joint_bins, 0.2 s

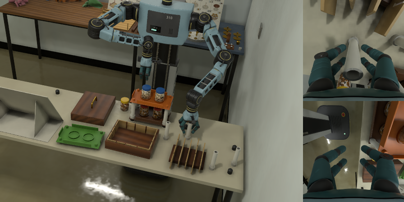R joints 82 29 -104 132 72 -82 104, 273 -50 191, 0 0 -100, 100 2 0, 33, tips 19 -25 131, 19 25 131, -19 24 131, -19 -25 131. L joints 57 39 -80 67 -109 70 -44, 525 272 51, -1 0 -100, 29 -96 0, 33, tips 18 25 132, 19 -24 131, -19 -25 131, -19 25 131. Torso joints 799. Base. Camera 2051 293 1247, -82 -13 -56, -22 97 9

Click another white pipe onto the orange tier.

128 128 128 128 128 128 128 78 128 128 128 128 128 128 128 128 128 128 128 128 127 125 128 123 128 125 126 56 128 127 127 128 131 127 128 131 127 128 125 127 128 128 128 128
